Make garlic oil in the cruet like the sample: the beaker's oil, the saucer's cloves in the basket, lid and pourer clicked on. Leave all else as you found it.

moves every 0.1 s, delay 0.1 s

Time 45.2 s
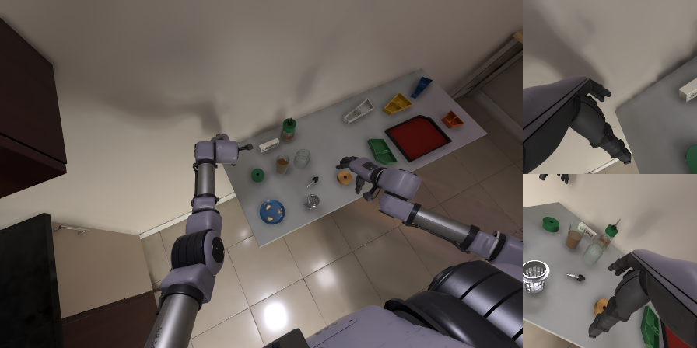C569 R586690318500600500457500590096t515488623i526605624m505606625r484606622l460602603e643608237 L467700351500600500543500410096t515512623i526395624m505394625r484394622l460398603e468626250

hold
L495502498501498499500
L488506494503494499500
L480512489505491498500
L474515486506488497500
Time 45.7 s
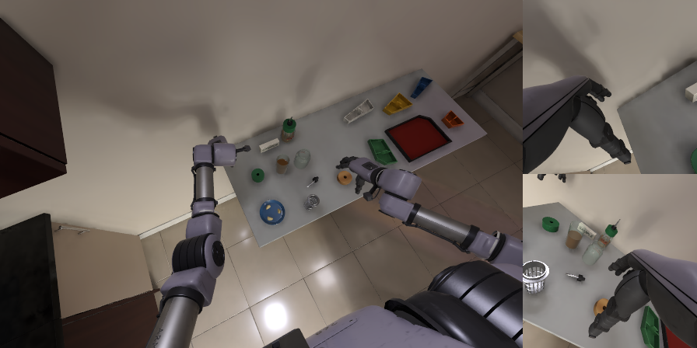C569 R586690318500600500457500590096t515488623i526605624m505606625r484606622l460602603e643608237 L462702348502600504550503413096t515512623i526395624m505394625r484394622l460398603e468630246

L469516483507486497500
L467516480508485497500
L468515477509485497500
L468514476509486497500
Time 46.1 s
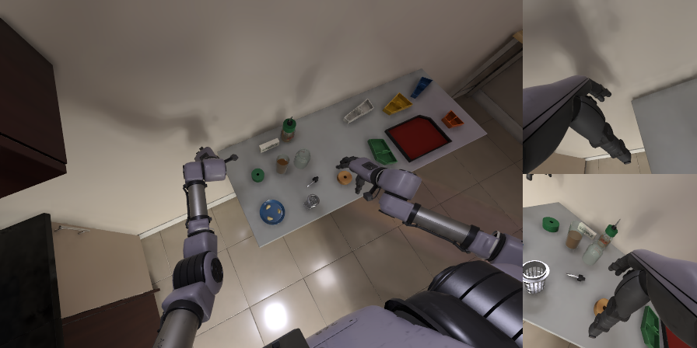C569 R586690318500600500457500590096t515488623i526605624m505606625r484606622l460602603e643608238 L449709341504599516567509427096t515512623i526395624m505394625r484394622l460398603e466639235

L468513473509486497500
L467511470510486498500
L468509467511486499500
L470506465511487499500
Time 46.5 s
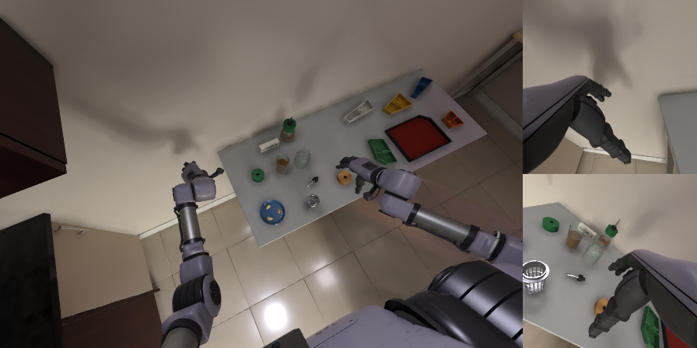C569 R586690318500600500457500590096t515488623i526605624m505606625r484606622l460602603e643608238 L435713328503595532581516444096t515512623i526395624m505394625r484394622l460398603e465648220

L472503465511489498500
L475501466510490499500
L480500471509492500500
L486500480507494500500
